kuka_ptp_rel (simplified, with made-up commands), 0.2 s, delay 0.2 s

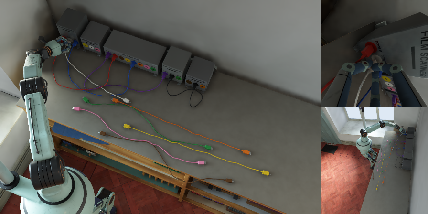R joints -37 72 49 92 -41 -20, 724 377 876, 85 -14 -51, 21 -79 57, 4, tips 0 -13 146, 1 1 140, -13 10 147. Torso joints 286. Base. Camera -202 -556 2512, 41 15 -90, 36 -93 0

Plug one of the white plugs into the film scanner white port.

PTP_REL {A1 0.12, A2 0.60, A3 -1.41, A4 0.86, A5 0.07, A6 -1.23}
GRIP(25.5)
